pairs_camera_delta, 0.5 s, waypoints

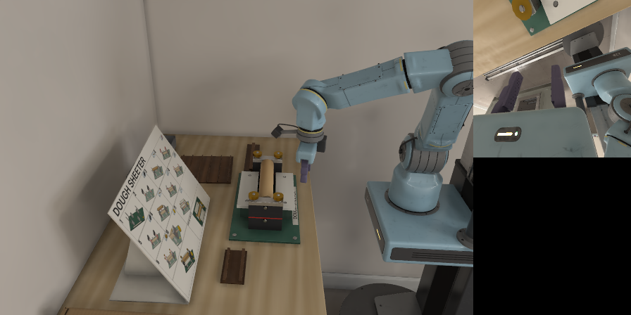R 189 26 1102, 1 87 49, 29 -47 83, 50. Base. Camera 783, -1 -87 -50

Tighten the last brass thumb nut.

done
